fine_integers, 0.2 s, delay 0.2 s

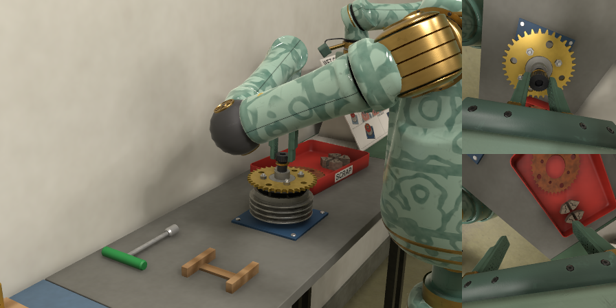R 357 -295 1052, 0 0 -100, 87 -50 0, 110. L 388 4 992, 0 0 -100, 99 11 0, 30. Base. Camera -196 1081 1402, 53 -79 -32, -83 -56 0
35675,-29479,105221,-27178,-15697,-22,11000,38800,383,99229,20987,23364,-2,3000,0,0,0

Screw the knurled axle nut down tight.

35679,-29468,105236,-27182,-15699,-25,11000,38834,429,99176,22855,21533,22,0,-3,-4,-1
